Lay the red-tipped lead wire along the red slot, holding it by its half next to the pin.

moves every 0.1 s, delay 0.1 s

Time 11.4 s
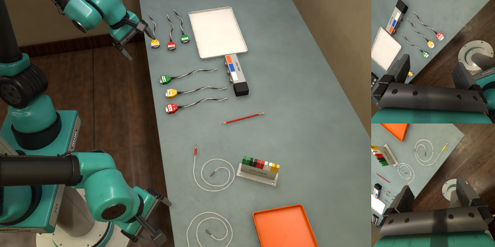C556 R472708319535593506446525419094 L455696462541591495428529437094

hold
L501502498500501500500
L503506494499502501490
L507513487499504501500
L512519480498506502483
L515525474497508503500
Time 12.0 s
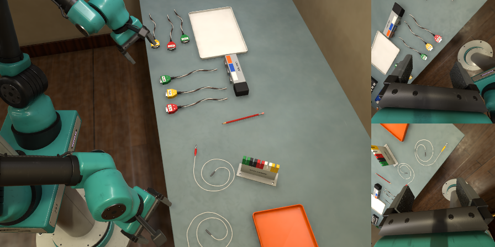C556 R472708319535593506446525419094 L458700458539592492425527440080

L517529470497509503491
L518530469497510502500
L518530469496510502490
L517530468496510503500
L517530469496510503490
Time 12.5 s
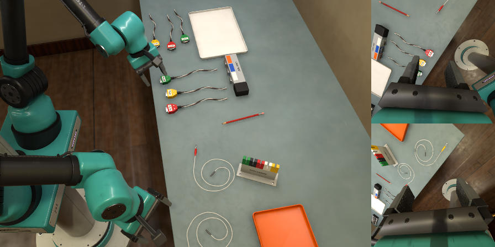C556 R472708319535593506446525419094 L468716442532593480414519453056

L517531469497510503500
L517530469497510503491
L518530469496510503500
L518529469496510503492
L517530469497510502500
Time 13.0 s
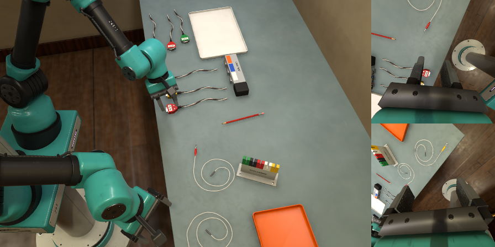C556 R472708319535593506446525419094 L478733425521592468406511469035

L517530469497510502497
L517529469496510503500
L517529469496510503500
L517530469496510503500
L517530470497510503500
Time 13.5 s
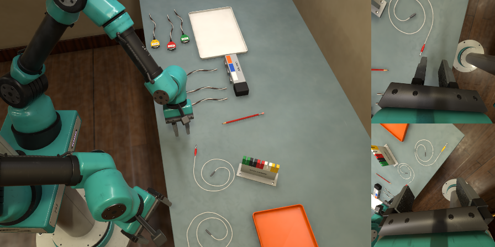C556 R472708319535593506446525419094 L488750408510591459401505487028

L516528471497509503500
L515526473497508502500
L512520480497507501500
L507513487498504501500
L504506493499502501500
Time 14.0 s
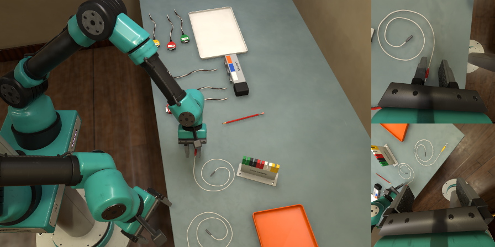C556 R472708319535593506446525419094 L496764395499589454400501503028

L501503497
hold
hold
L500500500500500500496
L501503501
L501508501500500500491
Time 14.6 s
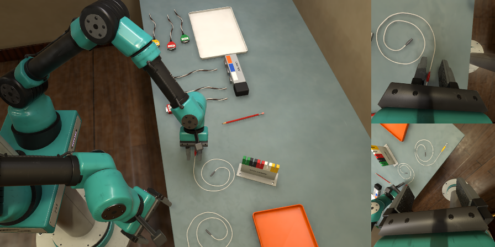C556 R472708319535593506446525419094 L497765393498588453400500504027

L501514501
L500517501
L500516501
L500512500
L500508500
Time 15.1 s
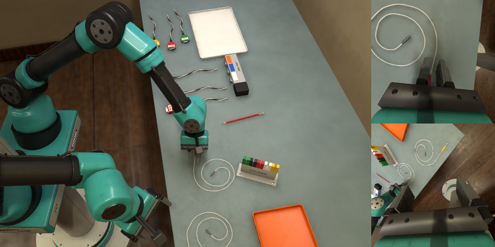C556 R472708319535593506446525419094 L497772394498588453400500504018

L500506500
hold
hold
L500503500500500500482
hold
hold
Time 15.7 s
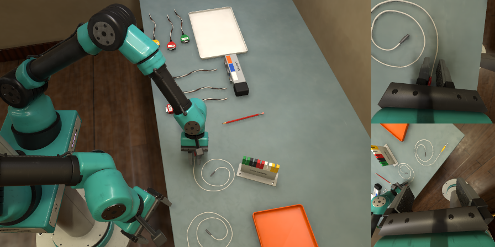C556 R472708319535593506446525419094 L497774394498588453400500504015

hold
hold
hold
hold
hold
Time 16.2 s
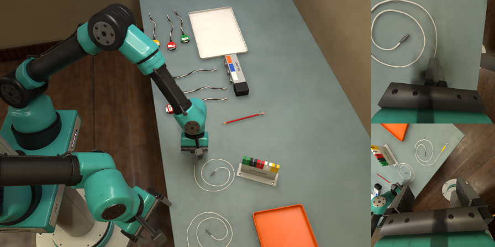C556 R472708319535593506446525419094 L497774394498588453400500504000

L500494500
L500484500
L500471500
L500464500
L500467500
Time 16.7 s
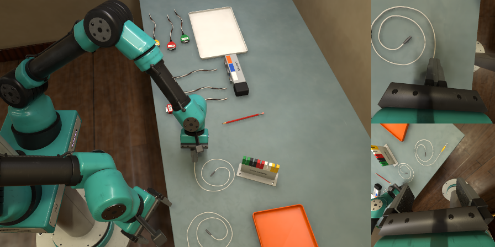C556 R472708319535593506446525419094 L497768394498588453400500504000

L500477500
L500489500
hold
L500500500
hold
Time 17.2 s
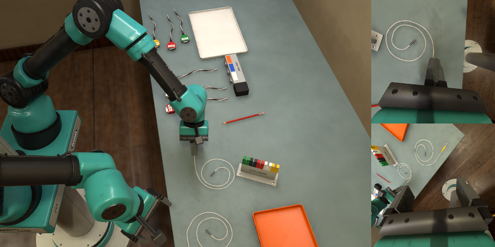C556 R472708319535593506446525419094 L497757394498588453400500504000

L501499499
L504496496500501498500
L508491491501503495500
L515482482501505491500
L523475475502507488500
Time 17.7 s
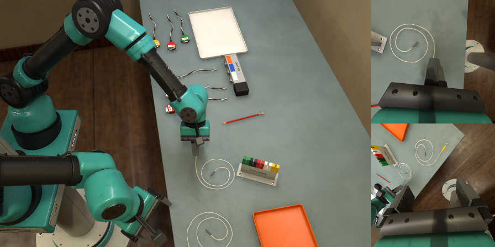C556 R472708319535593506446525419094 L499755392500589454400503506000

L529472471502507485500
L532472468502507484500
L536474468502507484500
L539477469502506484500
L542483473501504485500
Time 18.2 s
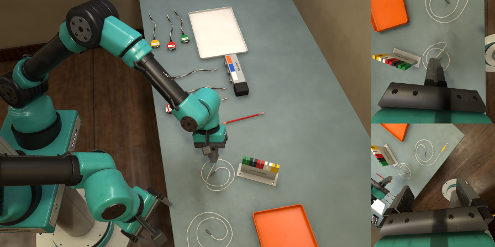C556 R472708319535593506446525419094 L516740377518589457406529520000

L546486477501502485500
L549492488502501486500
L549496499502500486500
L542500514502498489500
L534502523503497492500
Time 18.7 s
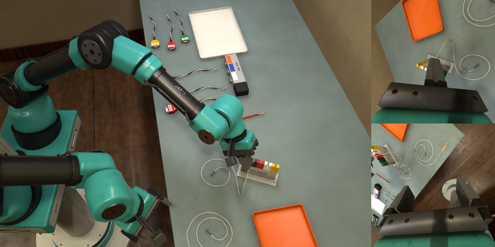C556 R472708319535593506446525419094 L541734369538583460418551526000

L524508526503498495500
L514513522503499498500
L507519515503499500500
L503522507502499501500
L501519502501499502500
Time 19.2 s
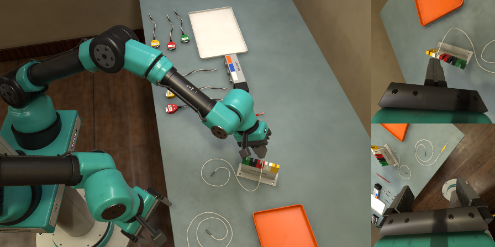C556 R472708319535593506446525419094 L552739380545582466421555527000

L500513500
hold
L500502500
hold
hold
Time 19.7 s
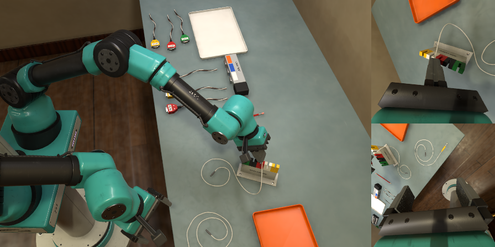C556 R472708319535593506446525419094 L552745380544583467420553527000

hold
hold
hold
hold
L500502501
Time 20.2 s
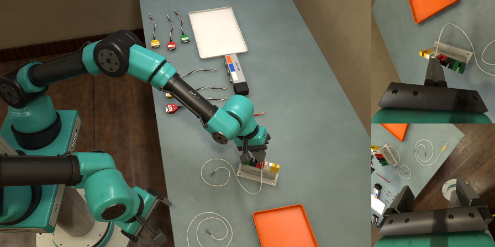C556 R472708319535593506446525419094 L552745380544583467420553527000

L499505501
L499507502
L499508503
L501508506
L502506509
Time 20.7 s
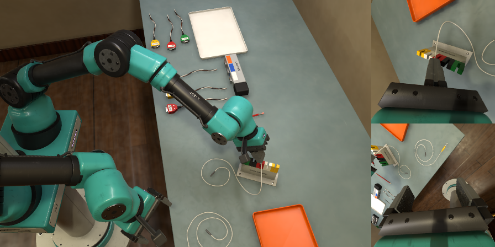C556 R472708319535593506446525419094 L552748381544583467420553527000

L503505515
L503505520
L500508524
L496511527
L493514530
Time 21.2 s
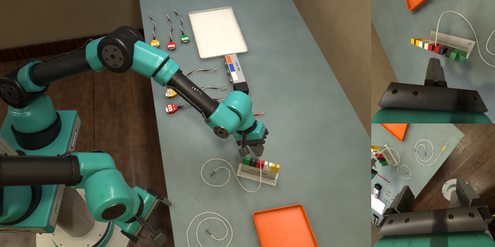C556 R472708319535593506446525419094 L552752390544583467420553527000

L491516529
L492517525
L495518519
L498521509
L500522500
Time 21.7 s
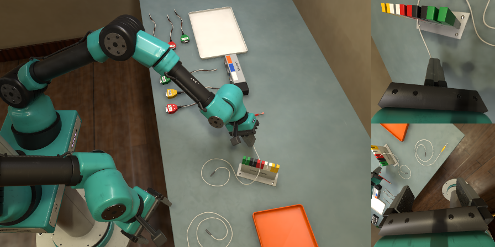C556 R472708319535593506446525419094 L548760404544583467420553527000

L501522495
L502521495
L502517496
L502510498500500500500
L501505499
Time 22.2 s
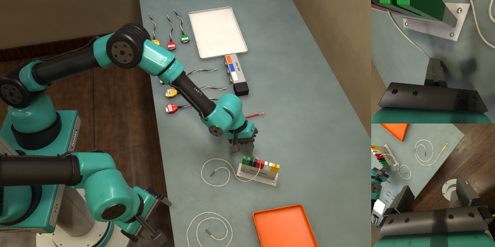C556 R472708319535593506446525419094 L548772403544583467420553527000

hold
hold
hold
L500500500500500500514
hold
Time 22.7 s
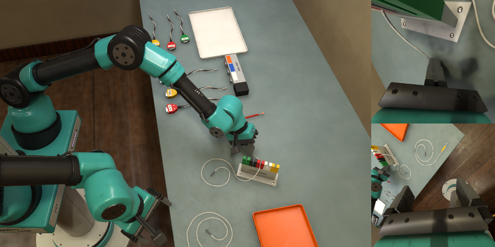C556 R472708319535593506446525419094 L549773403544584467420553527000

hold
hold
L499498500
L497495501
L494489503500500500510
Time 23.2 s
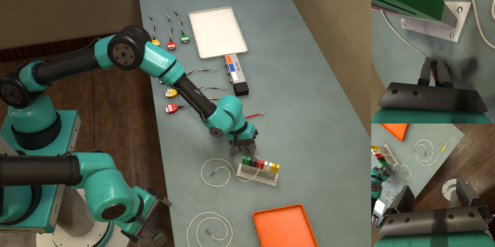C556 R472708319535593506446525419094 L548773403544584467420553527014

L490482505
L487475506500500500523
L487469508
L487464510500500500533
L487459512
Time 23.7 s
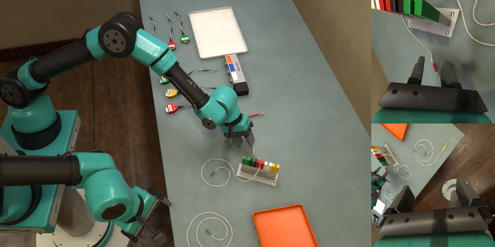C556 R472708319535593506446525419094 L543762405544583467420553527041

L488460512500500501537
L490462511
L492469510500500500526
L494480507
L497489503
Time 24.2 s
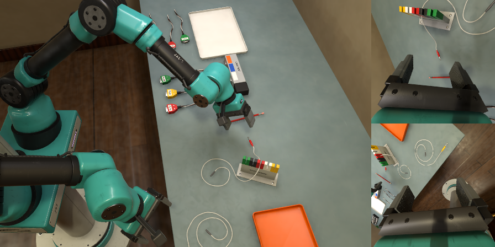C556 R472708319535593506446525419094 L537741411544583467420553527086

hold
hold
hold
hold
hold
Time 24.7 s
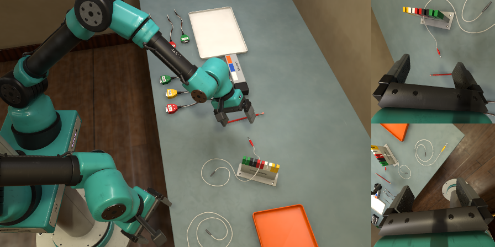C556 R472708319535593506446525419094 L536738412544583467420553527094

hold
hold
hold
hold
hold
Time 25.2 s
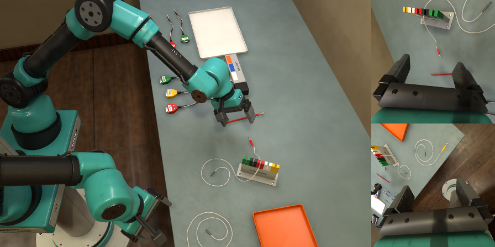C556 R472708319535593506446525419094 L536738412544583467420553527094

hold
hold
hold
hold
hold
